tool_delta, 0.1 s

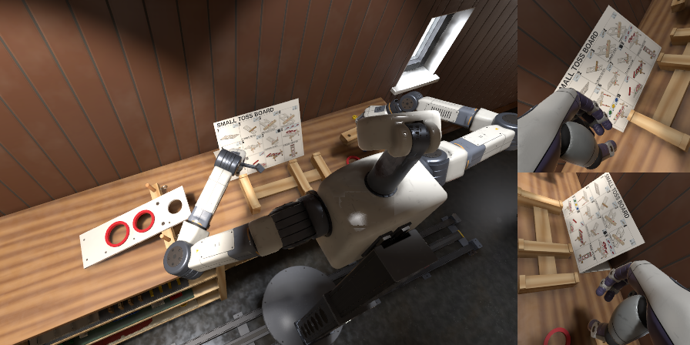R 523 1059 926, 1 100 1, -94 0 34, 34, tips 15 22 124, 24 71 126, 6 71 125, -10 41 66, -21 40 59. L -14 1061 699, -1 100 0, -18 0 -98, 14, tips 15 -32 124, 21 -61 125, 4 -61 125, -12 -62 121, -27 -64 109. Base. Camera 1362, 5 84 55, 100 -6 0

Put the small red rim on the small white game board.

R494512502501497495501t500500500m500500500r500500500l499500499 L500500500500500500499t500500500i500500501 B500500500
